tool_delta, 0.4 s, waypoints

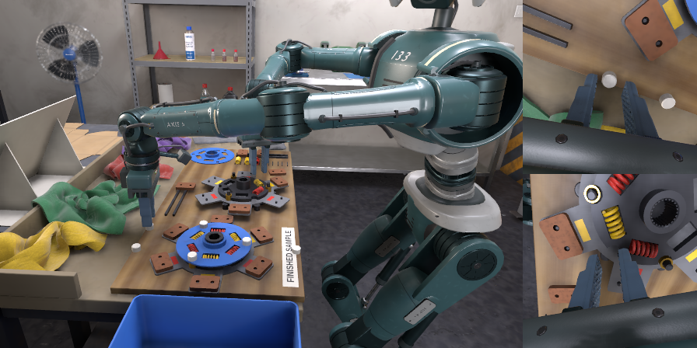R 1 385 906, 0 100 0, -92 0 -38, 20. L -238 410 684, -1 100 -1, 12 0 -99, 29. Base. Camera 455, 1 40 91, 100 -2 0

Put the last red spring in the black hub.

R351445511500500546500 L500500500 B500500500
